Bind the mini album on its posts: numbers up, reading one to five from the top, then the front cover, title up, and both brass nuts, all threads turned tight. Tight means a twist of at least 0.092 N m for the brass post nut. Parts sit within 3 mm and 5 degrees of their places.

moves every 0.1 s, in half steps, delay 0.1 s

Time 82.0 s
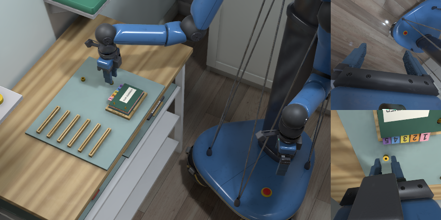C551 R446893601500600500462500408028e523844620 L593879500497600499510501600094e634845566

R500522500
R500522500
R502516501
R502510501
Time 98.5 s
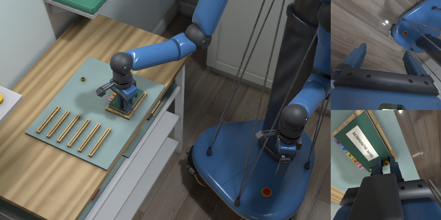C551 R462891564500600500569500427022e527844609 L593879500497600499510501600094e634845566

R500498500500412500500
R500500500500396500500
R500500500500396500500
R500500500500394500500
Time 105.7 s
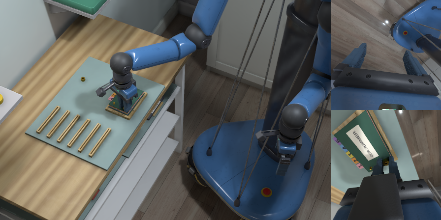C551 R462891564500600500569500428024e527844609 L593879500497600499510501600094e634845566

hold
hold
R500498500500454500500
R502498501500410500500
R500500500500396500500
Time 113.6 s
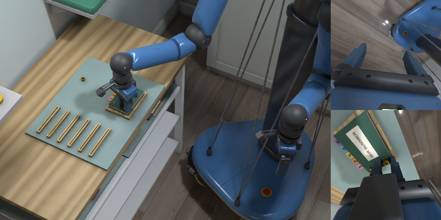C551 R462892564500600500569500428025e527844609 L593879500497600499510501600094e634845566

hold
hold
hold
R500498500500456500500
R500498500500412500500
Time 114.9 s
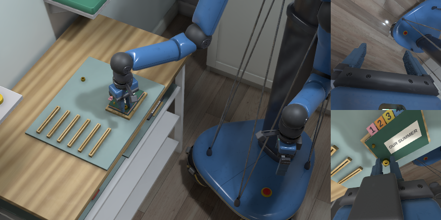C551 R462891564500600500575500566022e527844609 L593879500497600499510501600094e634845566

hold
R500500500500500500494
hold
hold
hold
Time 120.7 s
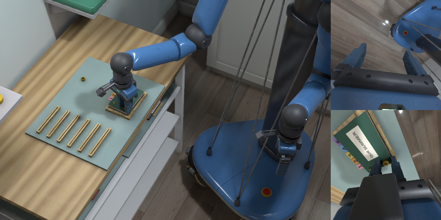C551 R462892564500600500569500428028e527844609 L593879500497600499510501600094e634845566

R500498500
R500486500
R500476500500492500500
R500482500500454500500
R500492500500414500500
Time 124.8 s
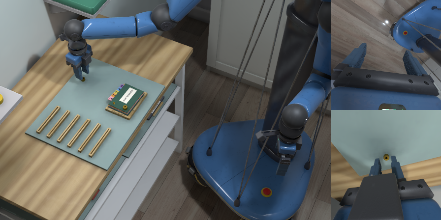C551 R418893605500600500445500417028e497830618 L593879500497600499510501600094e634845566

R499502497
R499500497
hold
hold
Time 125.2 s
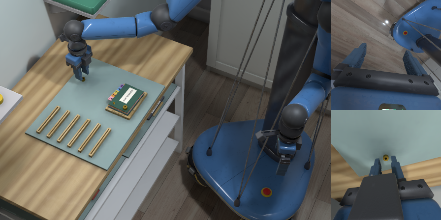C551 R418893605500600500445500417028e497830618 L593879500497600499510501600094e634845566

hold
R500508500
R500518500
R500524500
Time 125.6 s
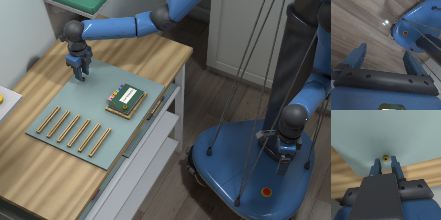C551 R418894605500600500445500417028e497830618 L593879500497600499510501600094e634845566

R500522500
R500516500
R500510500
R500504500
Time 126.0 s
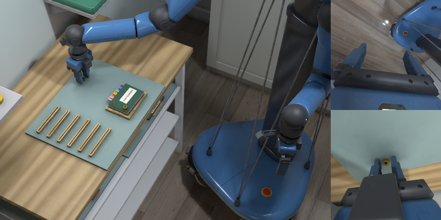C551 R418899605500600500445500417028e496829618 L593879500497600499510501600094e634845566

hold
R500500500500500500472
hold
hold
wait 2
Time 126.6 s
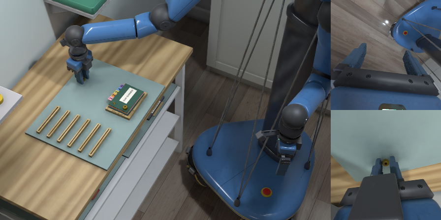C551 R418899605500600500445500417015e496829618 L593879500497600499510501600094e634845566

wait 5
R502498501
hold
hold
hold
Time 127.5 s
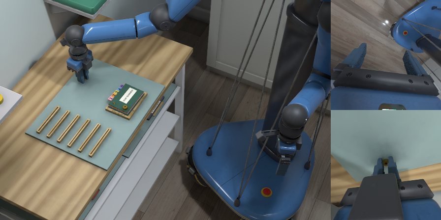C551 R418899605500600500445500417015e497829618 L593879500497600499510501600094e634845566

R500486500500490500500
R501474498500480500500
R513472487500472500500
R528476473500468500500
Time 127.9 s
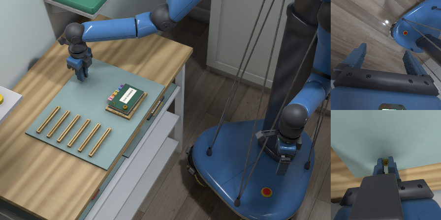C551 R418895604500600500453500412015e497830618 L593879500497600499510501600094e634845566

R538478460500466500500
R543478456501466498500
R545480452501466498500
R549484450500464500500
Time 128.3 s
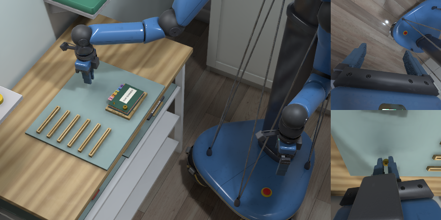C551 R427891596500600500478500403015e504834615 L593879500497600499510501600094e634845566

R551484447498464499500
R551484447498466499500
R551486447500466500500
R550488448500466500500
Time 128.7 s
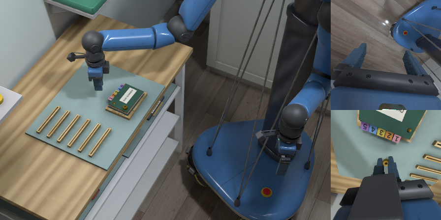C551 R438887584499600500504500400015e511838612 L593879500497600499510501600094e634845566

R546488451501470498500
R544490454501472498500
R538492460498474499500
R531496467498478499500
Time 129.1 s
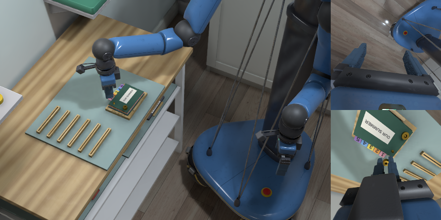C551 R448885573500600501527501404015e517840609 L593879500497600499510501600094e634845566

R519498481
R506498494500496500500
hold
hold
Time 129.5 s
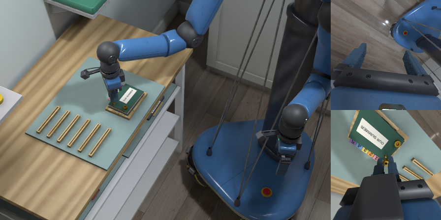C551 R451884570500600500535500406015e520841608 L593879500497600499510501600094e634845566

R500504500
R500508500
R500514500
R499520502
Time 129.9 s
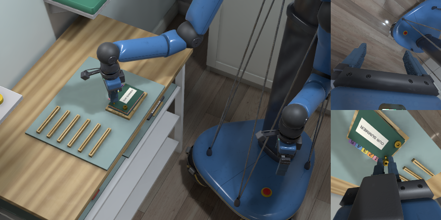C551 R451886570500600500535500406015e520841608 L593879500497600499510501600094e634845566

R499520502
R500514500
R500510500
R500508500
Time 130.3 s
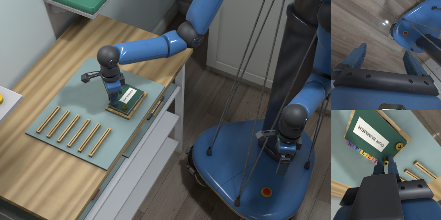C551 R451890570500600500535500406015e520841609 L593879500497600499510501600094e634845566

R502506501
R500506500
R500506500
hold
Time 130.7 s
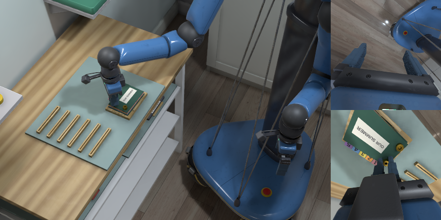C551 R451891570500600500535500406015e520841609 L593879500497600499510501600094e634845566

hold
R500500500500546500500
R500500500500590500500
R500500500500604500500
R500500500500604500500
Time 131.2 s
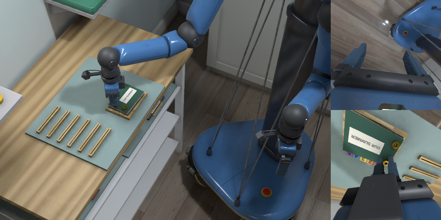C551 R451891570500600500502500400015e520841609 L593879500497600499510501600094e634845566

R500500500500604500500
R500500500500604500500
R500500500500606500500
R500500500500606500500
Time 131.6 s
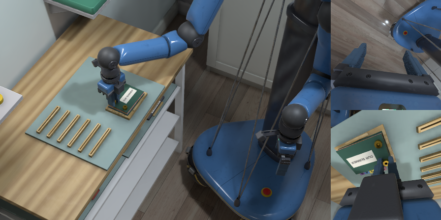C551 R451891570500600500431500428015e520841609 L593879500497600499510501600094e634845566

R500500500500604500500
R500500500500604500500
R500500500500606500500
R500500500500606500500
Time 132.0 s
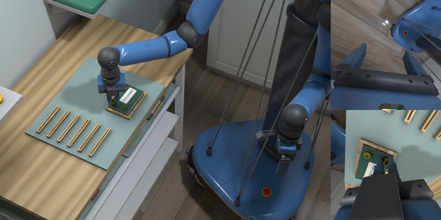C551 R451891570500600500400500499015e520841609 L593879500497600499510501600094e634845566

R500500500500606500500
R500500500500604500500
R500500500500604500500
R500500500500606500500
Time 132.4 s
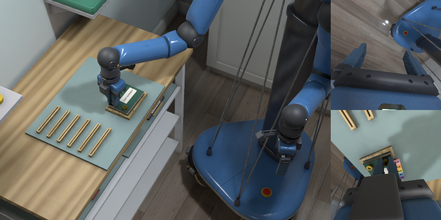C551 R451891570500600500429500571015e520841609 L593879500497600499510501600094e634845566

R500500500500606500500
R500500500500606500500
R500500500500606500500
R500500500500604500500
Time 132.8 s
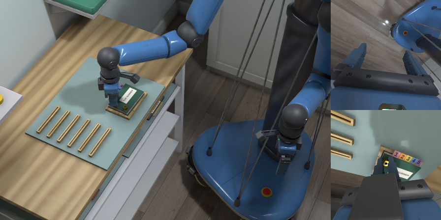C551 R451891570500600500501500600015e520841609 L593879500497600499510501600094e634845566

R500500500500604500500
R500500500500604500500
R500500500500606500500
R500500500500606500500
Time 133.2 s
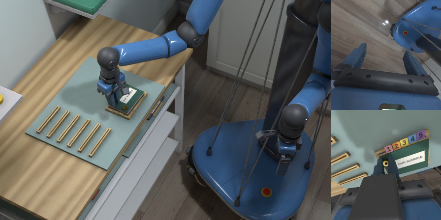C551 R451891570500600500572500570015e520841609 L593879500497600499510501600094e634845566

R500500500500606500500
R500500500500604500500
R500500500500604500500
R500500500500606500500
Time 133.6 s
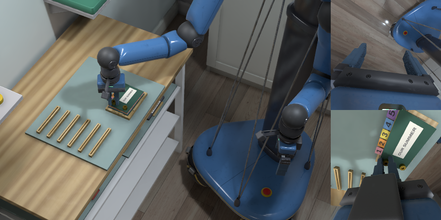C551 R451891570500600500600500497015e520841609 L593879500497600499510501600094e634845566

R500500500500606500500
R500500500500598500510
R500500500500562500508
hold
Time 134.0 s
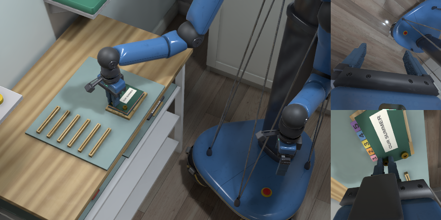C551 R451891570500600500569500428015e520841609 L593879500497600499510501600094e634845566

hold
hold
hold
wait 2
R500500500500456500500
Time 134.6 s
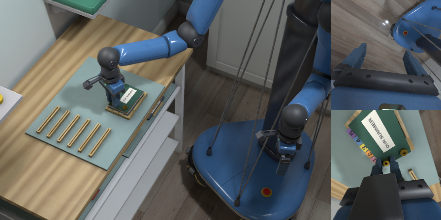C551 R451891570500600500562500422023e520841609 L593879500497600499510501600094e634845566

R500500500500412500500
R500500500500396500500
R500500500500396500500
R500498500500396500500
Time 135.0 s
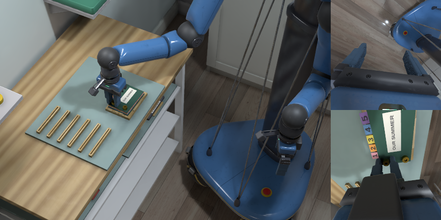C551 R451891570500600500593500463023e520841609 L593879500497600499510501600094e634845566

R500498500500396500500
R500498500500394500500
R500500500500394500500
R500500500500396500500
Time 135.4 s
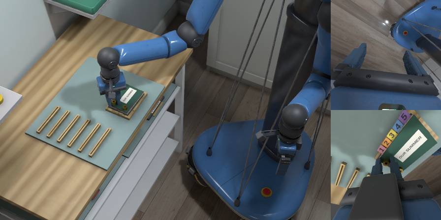C551 R451891570500600500591500540023e520841609 L593879500497600499510501600094e634845566

R502500501500396500500
R502498501500394500500
R500498500500394500500
R500500500500394500500
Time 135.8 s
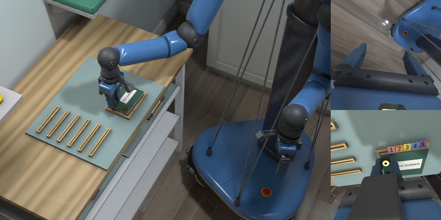C551 R451891570500600500535500594023e520841609 L593879500497600499510501600094e634845566

R500500500500396500500
R500500500500396500500
R500500500500394500500
R500500500500394500500
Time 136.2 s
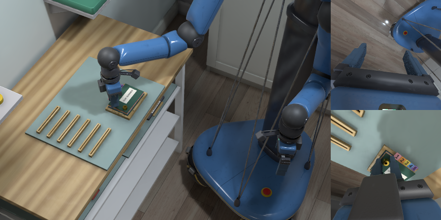C551 R451891570500600500458500591023e520841609 L593879500497600499510501600094e634845566

R500498500500396500500
R500498500500396500500
R500498500500394500500
R500500500500394500500
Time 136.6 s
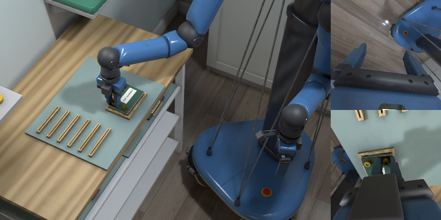C551 R451891570500600500406500533023e520841609 L593879500497600499510501600094e634845566

R500500500500396500500
R500500500500396500500
R500498500500394500500
R500498500500394500500
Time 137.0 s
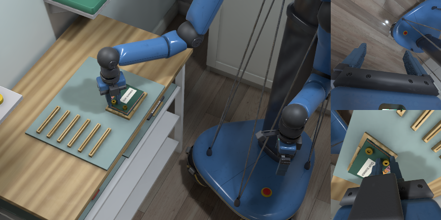C551 R451891570500600500410500456023e520841609 L593879500497600499510501600094e634845566

R500498500499396502500
R502500501499396502500
R502500501500394500500
R500500500500394500500
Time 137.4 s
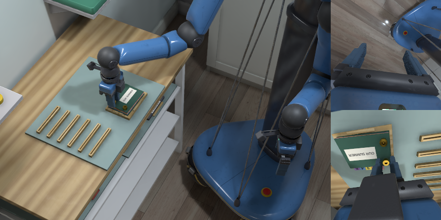C551 R451891570500600500469500405023e520842609 L593879500497600499510501600094e634845566

R500500500500402500500
R500500500500440500500
R500500500500480500500
hold
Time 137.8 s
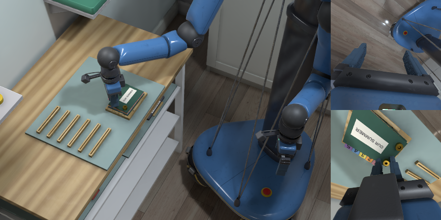C551 R451891570500600500533500406023e520841609 L593879500497600499510501600094e634845566

R500498500500500500494
hold
hold
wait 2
R500500500500500500494
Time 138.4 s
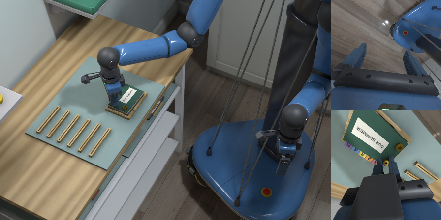C551 R451891570500600500535500406017e520841609 L593879500497600499510501600094e634845566

hold
R500500500500500500494
R500500500500508500500
R500500500500544500500
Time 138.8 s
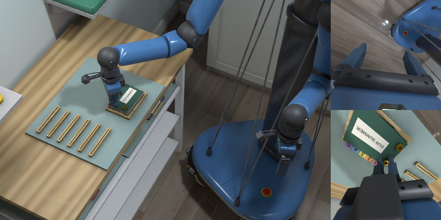C551 R451891570500600500535500406015e520841609 L593879500497600499510501600094e634845566

R500500500500582500500
R500500500500600500500
R500500500500604500500
R500500500500606500500
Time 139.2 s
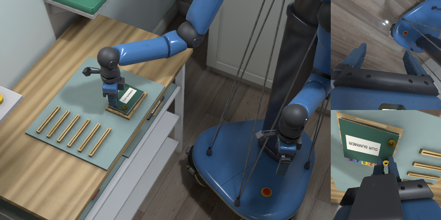C551 R451891570500600500484500401015e520841609 L593879500497600499510501600094e634845566

R500500500500606500500
R500500500500606500500
R500500500500604500500
R500500500500604500500
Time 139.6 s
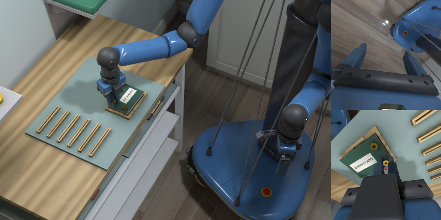C551 R451891570500600500418500443015e520841609 L593879500497600499510501600094e634845566

R500500500500606500500
R500500500500606500500
R500500500500604500500
R500500500500604500500
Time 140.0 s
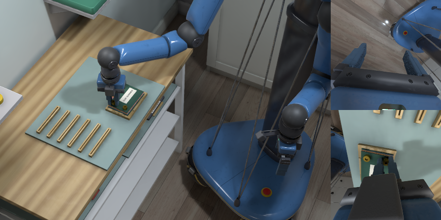C551 R451891570500600500402500519015e520841609 L593879500497600499510501600094e634845566

R500500500500606500500
R500500500500606500500
R500500500500606500500
R500500500500606500500
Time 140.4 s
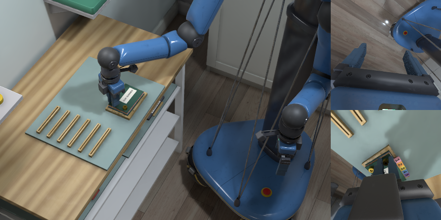C551 R451891570500600500445500583015e520841609 L593879500497600499510501600094e634845566

R500500500500604500500
R500500500500604500500
R500500500500606500500
R500500500500606500500
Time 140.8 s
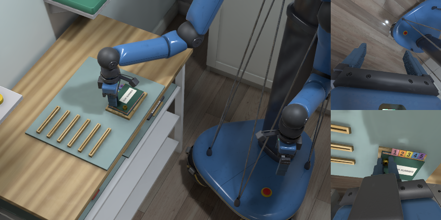C551 R451891570500600500521500598015e520841609 L593879500497600499510501600094e634845566

R500500500500604500500
R500500500500604500500
R500500500500604500500
R500500500500606500500
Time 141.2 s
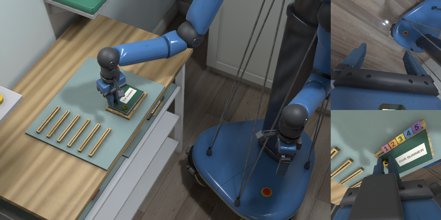C551 R451891570500600500584500554015e520841609 L593879500497600499510501600094e634845566

R500500500500606500500
R500500500500604500500
R500500500500604500500
R500500500500606500500
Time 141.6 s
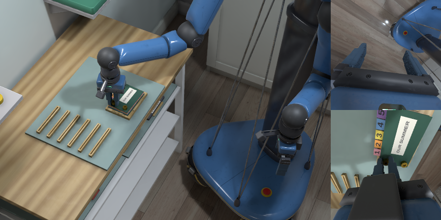C551 R451891570500600500597500477015e520841609 L593879500497600499510501600094e634845566

R500500500500598500510
R500500500500562500507
hold
hold
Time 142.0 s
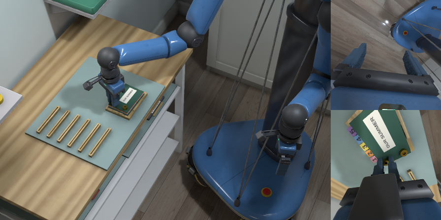C551 R451891570500600500563500422015e520841609 L593879500497600499510501600094e634845566

hold
hold
R502500501
hold
R500500500
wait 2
R500500500500456500500
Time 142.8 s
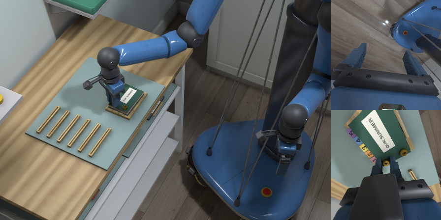C551 R451891570500600500562500422022e520841609 L593879500497600499510501600094e634845566

R500498500500412500500
R500498500500398500500
R500500500500396500500
R500500500500394500500
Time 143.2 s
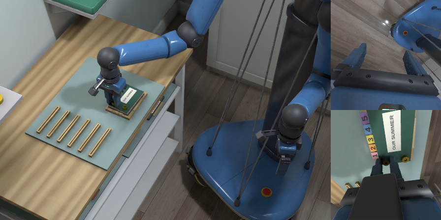C551 R451891570500600500593500463022e520841609 L593879500497600499510501600094e634845566

R500500500500394500500
R500498500500396500500
R502500501500396500500
R502500501500396500500
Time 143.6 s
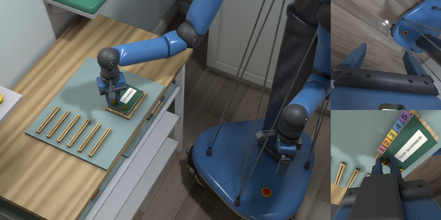C551 R451891570500600500591500540022e520841609 L593879500497600499510501600094e634845566

R500500500500394500500
R500498500500394500500
R500498500500396500500
R500500500500396500500
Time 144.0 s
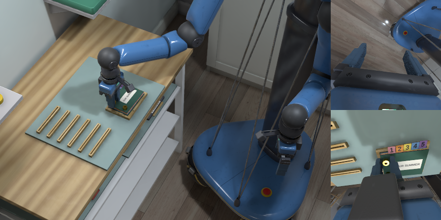C551 R451891570500600500535500594022e520841609 L593879500497600499510501600094e634845566

R500500500500394500500
R500500500500394500500
R500500500500396500500
R500500500500396500500
